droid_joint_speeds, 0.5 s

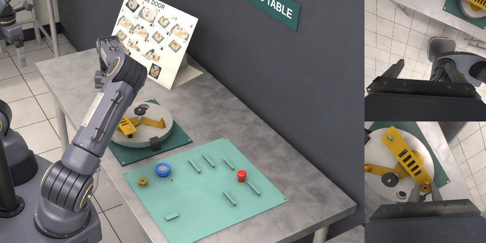R joints -25 60 30 68 -41 76 -162, 467 131 100, 0 0 -100, -71 71 0, 27. L joints -30 -28 -13 107 -26 105 13, 219 312 309, 0 0 -100, 0 -100 0, 110. Torso joints 511. Base. Camera -436 -1137 1172, 56 57 -60, 72 -70 1

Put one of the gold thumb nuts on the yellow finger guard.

[0.01, 0.03, -0.01, 0.03, -0.02, -0.05, 0.01, 0.81, 0.00, 0.00, 0.00, 0.00, 0.00, 0.00, 0.00, 0.00, 0.000, 0.000, 0.000, 0.000]
